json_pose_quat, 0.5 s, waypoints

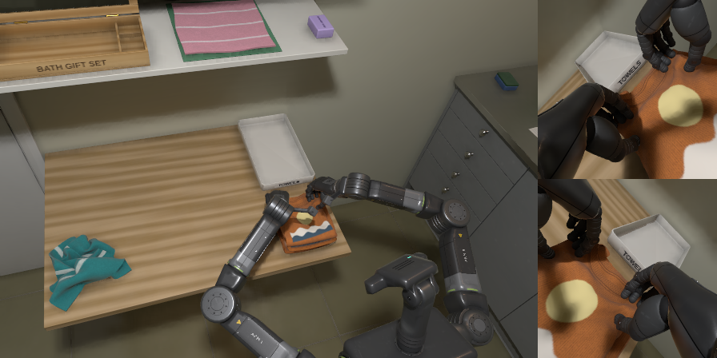R 668 -33 64, 2 9 -100, 96 28 4, 25, tips 15 28 124, 21 67 125, 4 69 125, -12 65 122, -28 68 110. L 663 94 62, 5 -9 -99, -91 40 -8, 26, tips 15 -28 124, 21 -69 125, 4 -70 126, -13 -67 122, -28 -69 109. Base. Camera -48 537 1244, 56 -30 -77, -36 -93 9
{"right": {"position": [0.668, -0.033, 0.064], "rotation": [0.020, -0.597, -0.801, -0.040], "gripper": 0.025, "thumb": [0.015, 0.028, 0.124], "index": [0.021, 0.067, 0.125], "middle": [0.004, 0.069, 0.125], "ring": [-0.012, 0.065, 0.122], "little": [-0.028, 0.068, 0.110]}, "left": {"position": [0.663, 0.094, 0.062], "rotation": [0.004, 0.546, -0.836, 0.053], "gripper": 0.026, "thumb": [0.015, -0.028, 0.124], "index": [0.021, -0.069, 0.125], "middle": [0.004, -0.070, 0.126], "ring": [-0.013, -0.067, 0.122], "little": [-0.028, -0.069, 0.109]}, "base": [0.000, 0.000, 0.000]}

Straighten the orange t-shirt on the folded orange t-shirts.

{"right": {"position": [0.668, -0.033, 0.063], "rotation": [0.020, -0.597, -0.801, -0.039], "gripper": 0.040, "thumb": [0.015, 0.018, 0.125], "index": [0.021, 0.074, 0.126], "middle": [0.004, 0.073, 0.125], "ring": [-0.012, 0.072, 0.122], "little": [-0.028, 0.074, 0.109]}, "left": {"position": [0.662, 0.094, 0.061], "rotation": [0.005, 0.546, -0.836, 0.052], "gripper": 0.039, "thumb": [0.016, -0.019, 0.125], "index": [0.022, -0.073, 0.125], "middle": [0.004, -0.072, 0.126], "ring": [-0.013, -0.072, 0.122], "little": [-0.028, -0.074, 0.109]}}
